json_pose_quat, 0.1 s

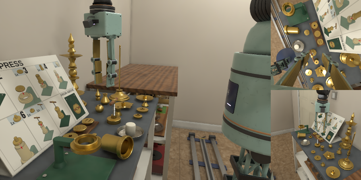R 633 122 188, -1 -2 -100, 89 -46 0, 58. Camera 361 801 344, 20 -94 -26, -98 -22 3
{"arm": {"position": [0.633, 0.122, 0.188], "rotation": [0.007, 0.854, 0.519, -0.008], "gripper": 0.058}}

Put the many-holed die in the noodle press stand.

{"arm": {"position": [0.657, 0.176, 0.157], "rotation": [0.001, 0.816, 0.578, 0.000]}}
